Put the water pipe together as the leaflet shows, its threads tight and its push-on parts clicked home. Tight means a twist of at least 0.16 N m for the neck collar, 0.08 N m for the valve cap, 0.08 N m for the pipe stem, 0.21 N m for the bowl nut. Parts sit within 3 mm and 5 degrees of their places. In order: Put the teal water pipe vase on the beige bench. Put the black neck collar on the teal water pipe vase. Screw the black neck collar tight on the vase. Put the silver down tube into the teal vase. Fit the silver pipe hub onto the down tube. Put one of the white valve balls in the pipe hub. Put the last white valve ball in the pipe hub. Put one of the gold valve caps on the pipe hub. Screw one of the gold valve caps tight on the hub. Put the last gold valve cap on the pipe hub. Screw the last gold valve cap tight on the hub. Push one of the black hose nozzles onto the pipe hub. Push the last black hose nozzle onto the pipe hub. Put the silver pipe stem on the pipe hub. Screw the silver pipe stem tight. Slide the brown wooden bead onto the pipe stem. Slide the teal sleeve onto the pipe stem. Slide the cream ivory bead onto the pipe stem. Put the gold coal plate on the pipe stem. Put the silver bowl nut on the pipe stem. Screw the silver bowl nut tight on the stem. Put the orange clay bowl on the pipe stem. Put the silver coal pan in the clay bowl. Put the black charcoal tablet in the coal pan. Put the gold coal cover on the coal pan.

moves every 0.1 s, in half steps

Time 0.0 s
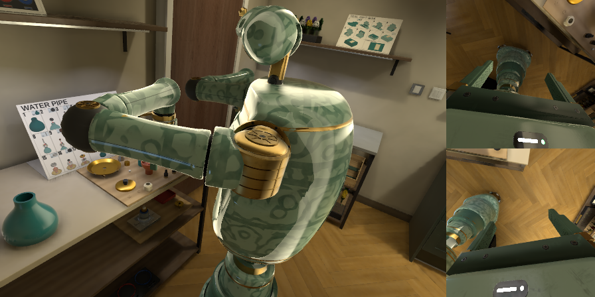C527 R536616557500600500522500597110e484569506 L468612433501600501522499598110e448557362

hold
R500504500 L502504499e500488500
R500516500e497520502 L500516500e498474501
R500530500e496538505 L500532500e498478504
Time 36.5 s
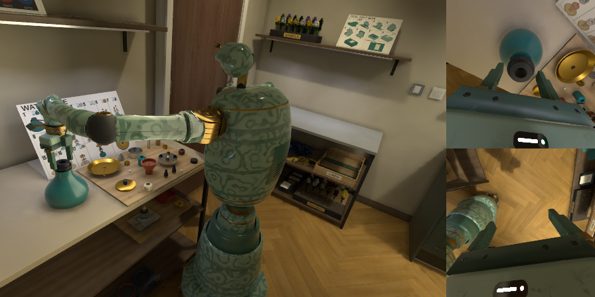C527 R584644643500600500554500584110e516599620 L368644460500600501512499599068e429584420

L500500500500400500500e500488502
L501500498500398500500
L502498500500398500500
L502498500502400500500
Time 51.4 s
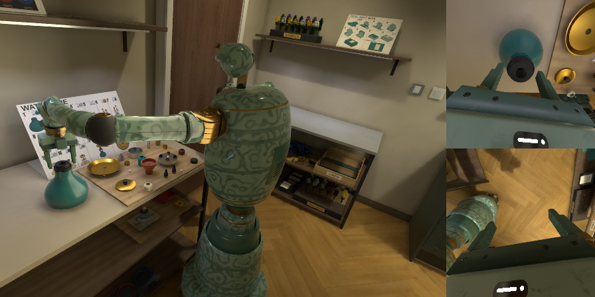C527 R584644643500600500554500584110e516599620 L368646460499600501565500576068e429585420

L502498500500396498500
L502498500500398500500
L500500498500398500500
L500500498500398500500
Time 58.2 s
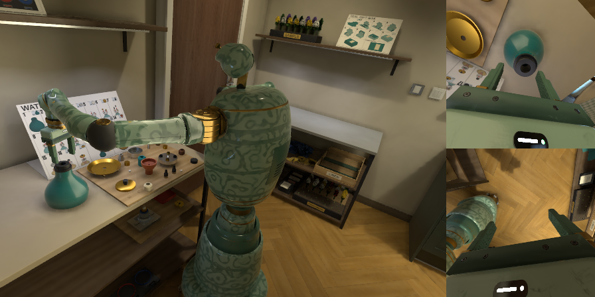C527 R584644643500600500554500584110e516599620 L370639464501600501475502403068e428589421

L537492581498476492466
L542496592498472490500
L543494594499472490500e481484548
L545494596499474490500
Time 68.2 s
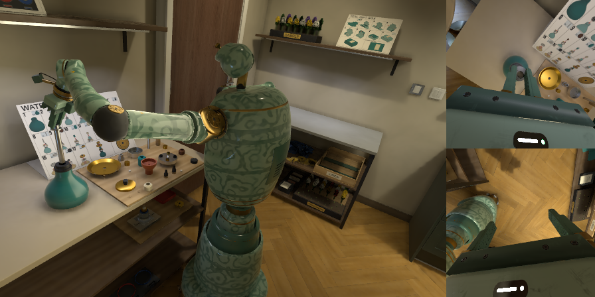C527 R584644643500600500554500584110e516599620 L367605460457590508518500598017e440573405

L498504500
L500506500
L500508500
L502508500
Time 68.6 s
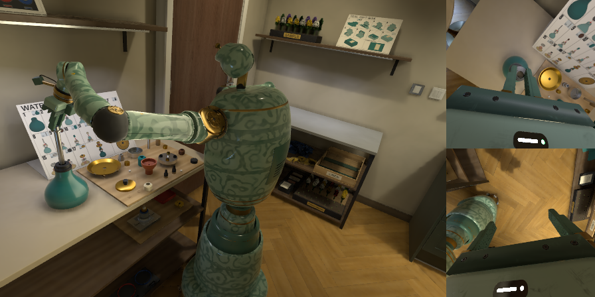C527 R584644643500600500554500584110e516599620 L366607460456590508518499598017e440574405

L502508500
L502508500
L502508500
L500508500
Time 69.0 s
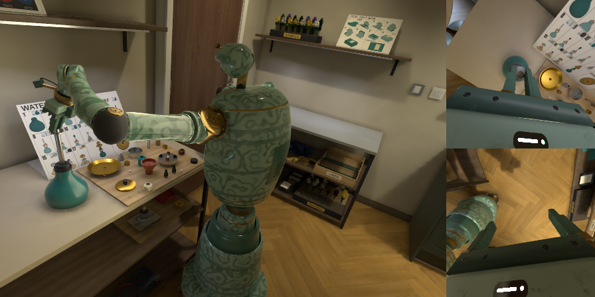C527 R584644643500600500554500584110e516599620 L367609460457590508518499598017e441575405

L500508500
L502504500
hold
hold
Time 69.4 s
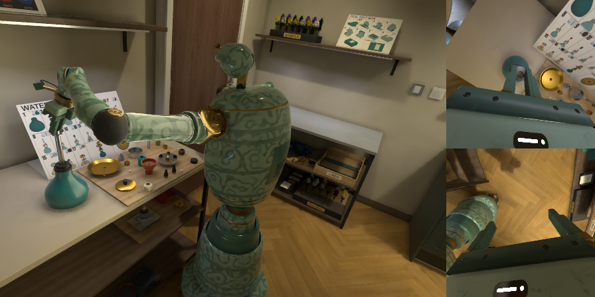C527 R584644643500600500554500584110e516599620 L366610460457590508518499598017e441575405

hold
hold
L500516500
L502536500
L502550500
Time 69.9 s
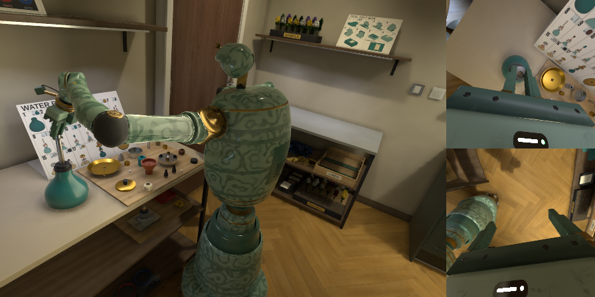C527 R584644643500600500554500584110e516599620 L366616460456590508518500598017e441577404

L502560500
L502564500
L502564500
L502560500
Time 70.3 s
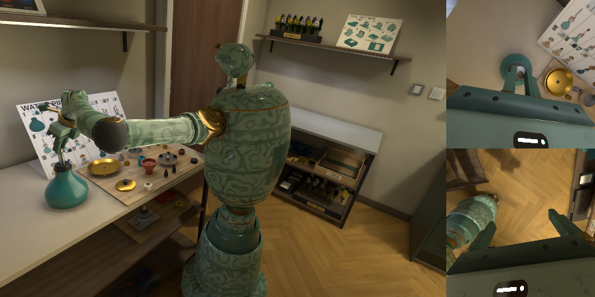C527 R584644643500600500554500584110e516599620 L366630460456590508518500598017e441580403

L502556500
L502542500
L502528500
L502518500
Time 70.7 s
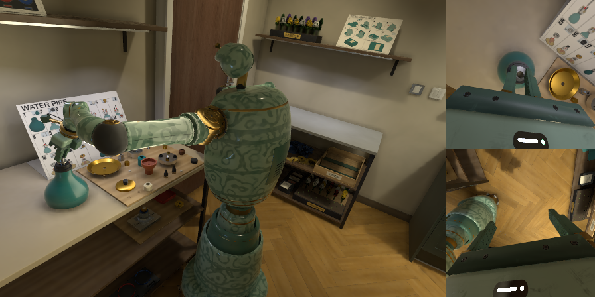C527 R584644643500600500554500584110e516599620 L366639460456590508518500598017e440582404

L501514498
hold
hold
L500500500500500500513
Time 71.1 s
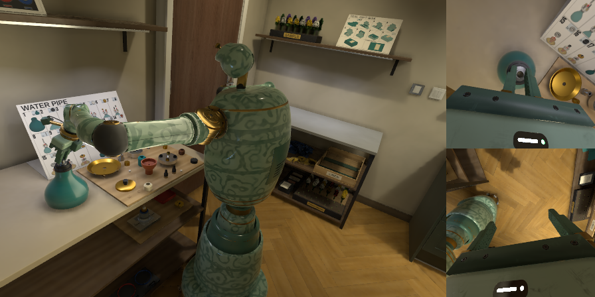C527 R584644643500600500554500584110e516599620 L366641460456590508518500598017e440583404

hold
hold
L502500500
hold
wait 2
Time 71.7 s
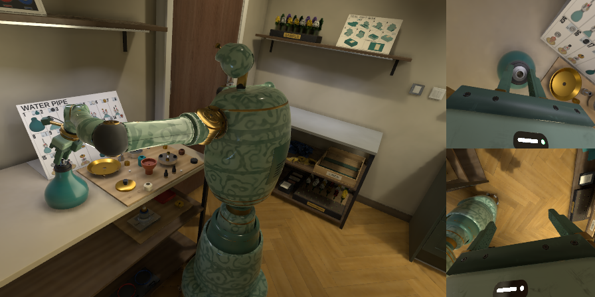C527 R584644643500600500554500584110e516599620 L366641460456590508518500598030e440583404

L508482498
L518466497
L529464507500500498500
L536476520499498496500
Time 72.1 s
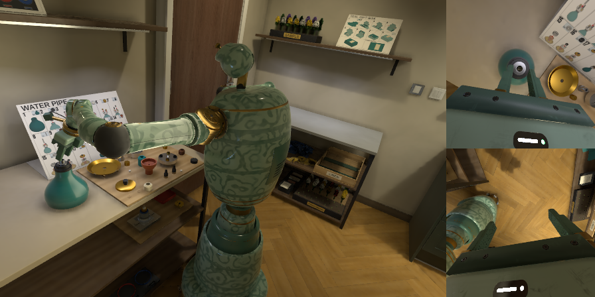C527 R584644643500600500554500584110e516599620 L370635461457590508518500598030e442583402

L548494542500498494500
L558512559499498490500
L565522570497496488500
L568524573497496488540
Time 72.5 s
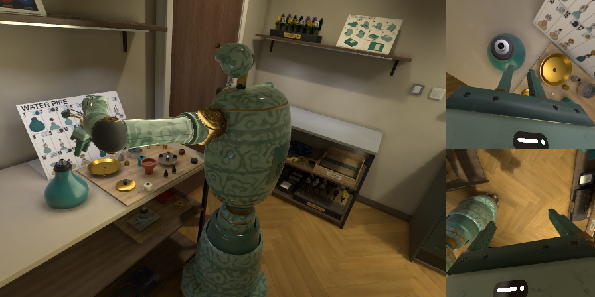C527 R584644643500600500554499584110e516599620 L382637473462592506516499599030e439581406

L568524573499498488540
L569522575499498488540e469472555
L571522575499498488540e464470563
L571522575499498490538e466474569
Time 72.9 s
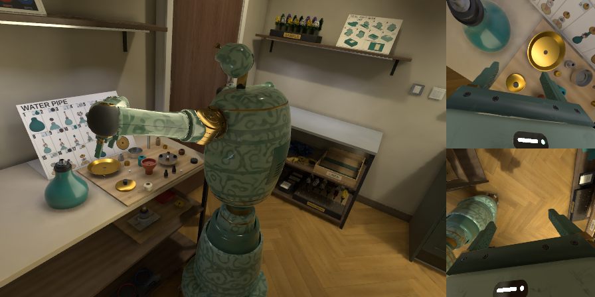C527 R584644643500600500554499584110e516599620 L397642489470595504513500599101e431575418

L571522575499496488500
L569522575499496488500
L569522575501498489500
L571522575501498489500
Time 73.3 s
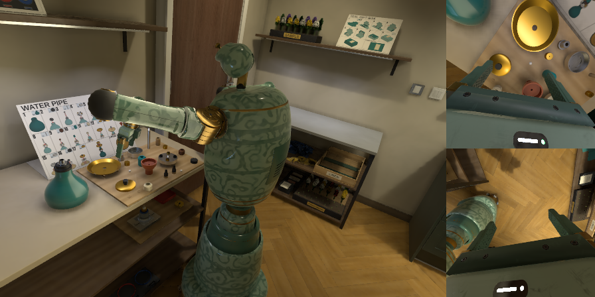C527 R584644643500600500554499584110e516599620 L413648506478597503511500599110e424571436

L571520575499498488500
L569520575499498488500
L569522575501498487500
L569522575501498489500
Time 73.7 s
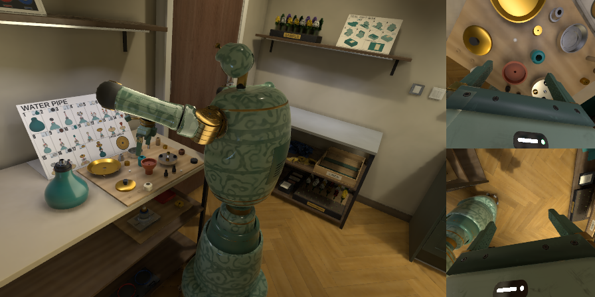C527 R584644643500600500554499584110e516599620 L428653523487599501508500600110e421570457

L569520575501498489500
L569520575501498489500
L566520572501498487500
L563522569501498489500
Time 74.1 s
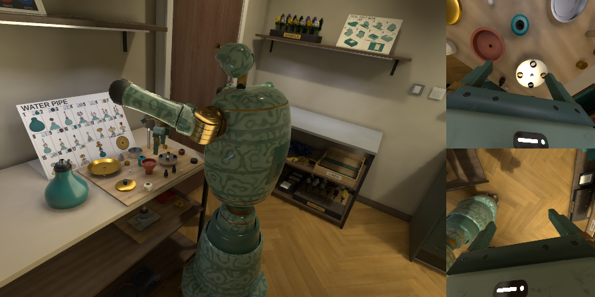C527 R584644643500600500554499584110e516599620 L444658540495600501506500600110e423573477

L546532552502498491500
L529540534502498493500
L515536517501498496500
L503526505
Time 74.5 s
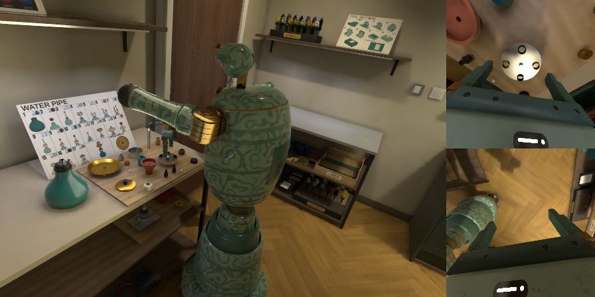C527 R584644643500600500554500584110e516599620 L452666548500600500505500600110e426580487

L500514500
hold
hold
hold
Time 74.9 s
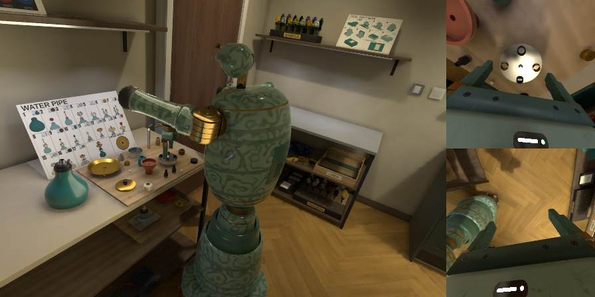C527 R584644643500600500554500584110e516599620 L452668548500600501505499600110e426581487

L500500500
L500504500
L500508500
L500508498
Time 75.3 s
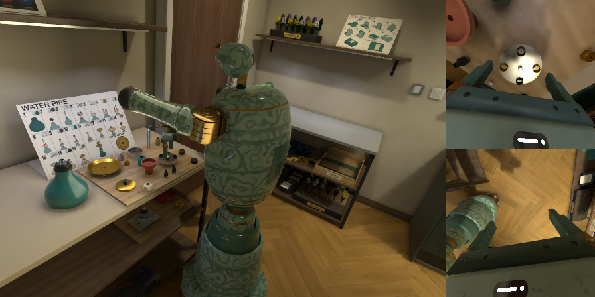C527 R584644643500600500554500584110e516599620 L451669548500600501505499600110e426582488

L500508498
L501510498
L502510500
L500508500
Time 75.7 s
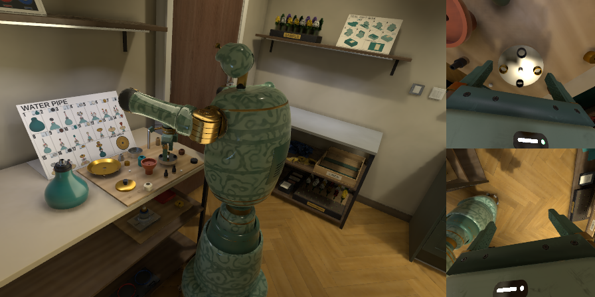C527 R584644643500600500554500584110e516599620 L451671548500600501505499600110e426583488

L500508500
L502510500
L502510500
L500508500
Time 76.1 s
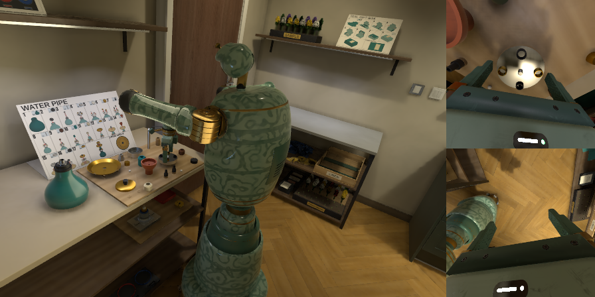C527 R584644643500600500554500584110e516599620 L452673548500600501505499600110e426585488

L500508500
L500510498
L500510498
L500508500
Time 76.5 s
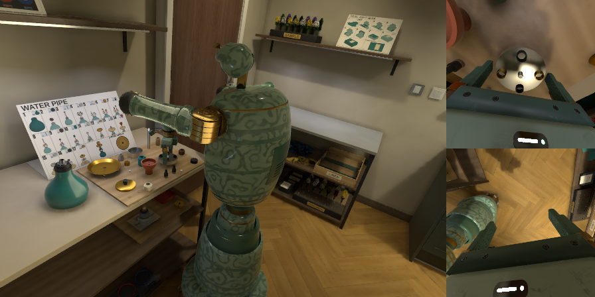C527 R584644643500600500554500584110e516599620 L451676548500600501504499600110e426587488

L502508500
hold
hold
L500500500502502500460
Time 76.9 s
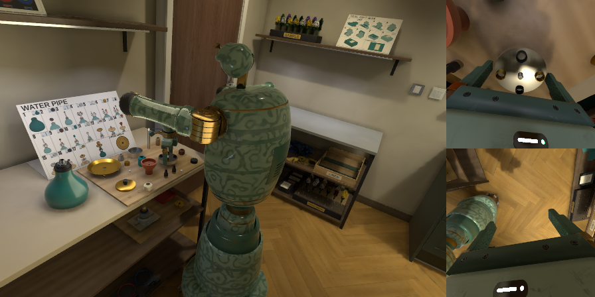C527 R584644643500600500554500584110e516599620 L451676548500600501505499600107e426587489

L500500500502502500460
L500500500500500500460
L500500500500500500490
L500500500500500500490
L500500500500500500490
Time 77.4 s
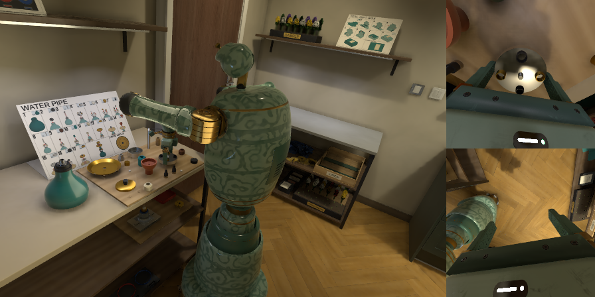C527 R584644643500600500554500584110e516599620 L451677548501600501505499600099e426587488

hold
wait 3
L500478500
L500454498500504500500
L497424495500508500500
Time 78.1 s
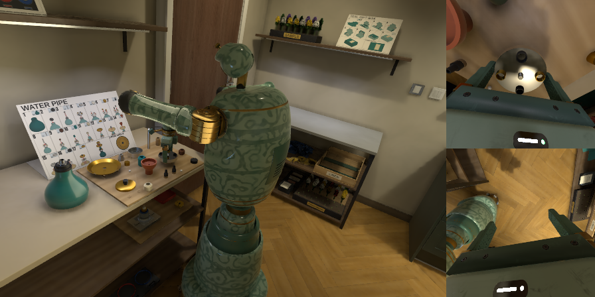C527 R584644643500600500554500584110e516599620 L451672548501600501506499600099e425584487

L491404488500512500500
L477400475500514500500
L466410463500514500500
L449432445500514500500
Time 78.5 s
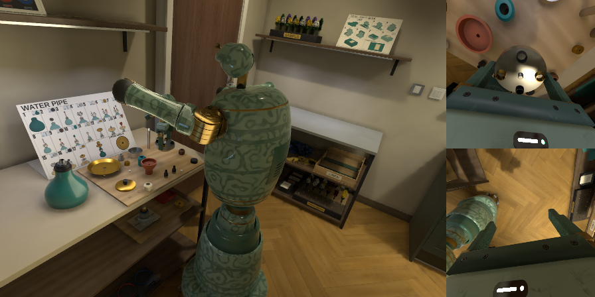C527 R584644643500600500554500584110e516599620 L447652543501600502516498599099e424572478

L435454432500516500500
L429468423500516500500
L428474421498514500500
L426474420498514500500
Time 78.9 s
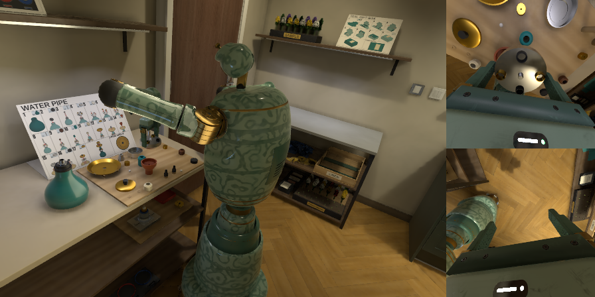C527 R584644643500600500554500584110e516599620 L431644527501600502528498596099e421570456

L426474422498516500500
L426474422498516500500
L426476422498514500500
L426474422500514500500
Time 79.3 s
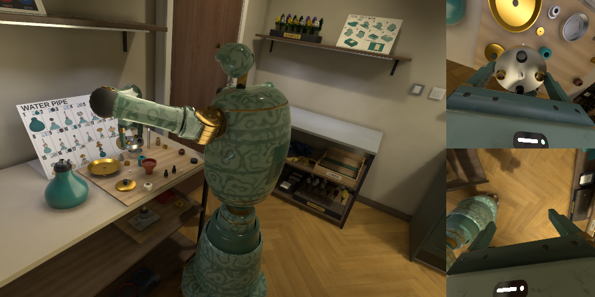C527 R584644643500600500554500584110e516599620 L415639510501600501539499592099e423572438

L428474421500514502500
L428474421499514502500
L426474422498516500500
L426474420500516500500
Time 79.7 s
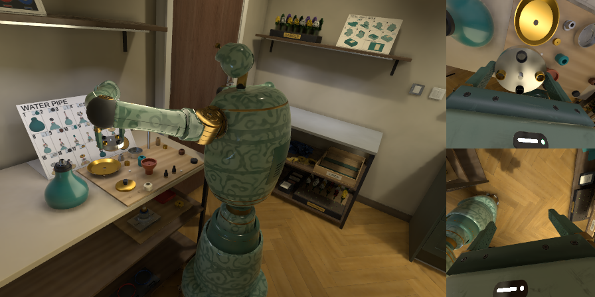C527 R584644643500600500554500584110e516599620 L399634493500600501550499587099e427574425

L426476420500514500500
L426476420499514502500
L426478422499514502500
L429484423499514502500
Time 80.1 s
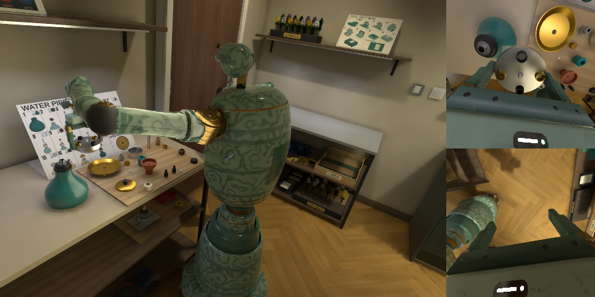C527 R584644643500600500554500584110e516599620 L382629475500600502559498581099e430577419

L432490427498514500500
L442496436500514500500
L457504451500512502500
L474512470499508502500
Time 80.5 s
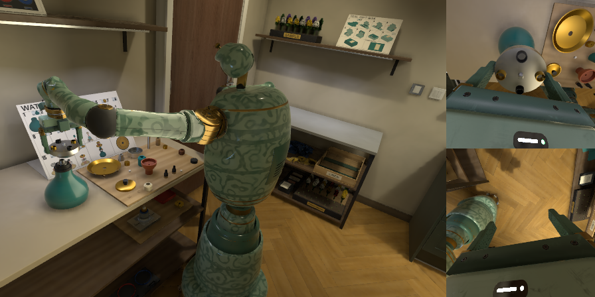C527 R584644643500600500554500584110e516599620 L370629462500600502567498574099e429579419

L488518486
L497512497
hold
hold
hold
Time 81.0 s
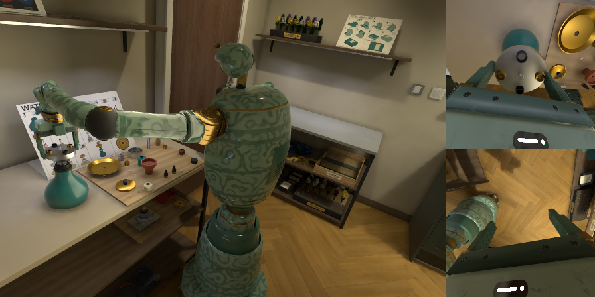C527 R584644643500600500554500584110e516599620 L368632460500600501568499573099e429580420

hold
L500498498
L500502498
L502506500
L502508501
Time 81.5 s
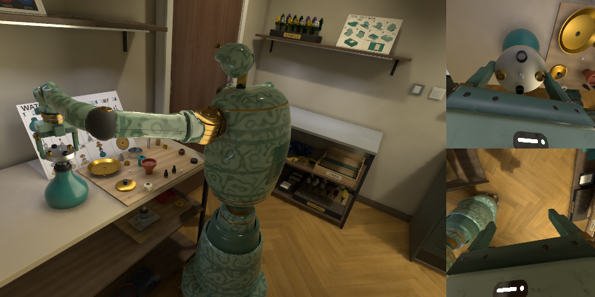C527 R584644643500600500554500584110e516599620 L368633460500600501568499573099e429580419

L502508500
L502506500
L502506500
L502508500
